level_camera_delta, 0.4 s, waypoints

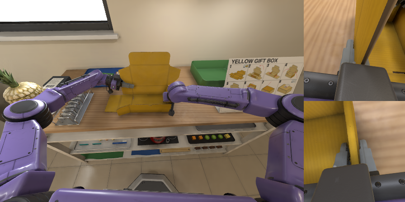R 104 469 434, -3 83 56, 100 1 5, 22. L -127 418 516, 95 30 3, 0 8 -100, 6. Base. Head 2 48. Camera 500, 0 74 67, 100 0 0

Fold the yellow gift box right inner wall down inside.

R500499506502503499499 L500501501501500501494 B500500500
